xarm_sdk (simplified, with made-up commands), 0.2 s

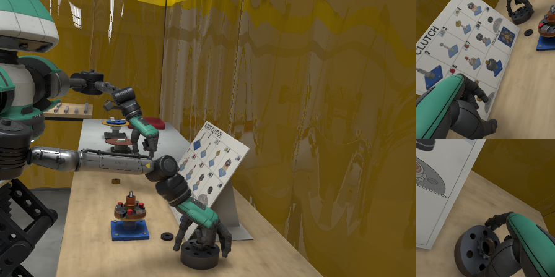R 606 -289 890, 1 0 -100, 100 -9 1, 96, tips 15 -11 123, 24 104 124, 6 105 125, -10 40 66, -21 39 60. L 419 142 994, 0 0 -100, -87 49 0, 20, tips 15 -23 124, 15 -71 126, 6 -44 74, -10 -40 66, -22 -39 59. Base. Camera 532 -1151 1337, 8 98 -20, 99 -6 9
right.set_servo_cartesian([605.8, -288.9, 890.0, 179.3, 0.2, 84.6])
right.set_gripper_position(850)
right.move_thumb(14.7, -11.0, 123.0)
right.move_index(23.7, 104.5, 124.4)
right.move_middle(6.5, 105.0, 124.9)
right.move_ring(-9.7, 40.4, 65.7)
right.move_little(-21.5, 39.2, 59.6)
left.set_servo_cartesian([419.2, 141.5, 993.7, -180.0, 0.2, -119.3])
left.set_gripper_position(178)
left.move_thumb(14.9, -22.5, 124.3)
left.move_index(15.4, -71.5, 125.6)
left.move_middle(6.2, -43.7, 74.1)
left.move_ring(-9.8, -39.9, 65.8)
left.move_little(-21.6, -39.4, 59.2)
base.move(0.0, 0.0, 0.0)

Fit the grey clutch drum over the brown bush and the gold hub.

right.set_servo_cartesian([606.0, -288.9, 887.0, 179.2, 0.1, 84.6])
right.set_gripper_position(743)
right.move_thumb(14.7, -0.9, 124.1)
right.move_index(23.7, 95.7, 125.3)
right.move_middle(6.5, 98.7, 125.3)
right.move_ring(-9.7, 40.5, 65.7)
right.move_little(-21.3, 39.2, 59.6)
left.set_servo_cartesian([418.9, 141.3, 993.8, -179.9, 0.2, -119.3])
left.set_gripper_position(176)
left.move_thumb(15.0, -23.2, 124.3)
left.move_index(15.4, -71.2, 125.6)
left.move_middle(6.0, -43.8, 73.6)
left.move_ring(-9.8, -39.8, 65.8)
left.move_little(-21.1, -39.5, 59.4)
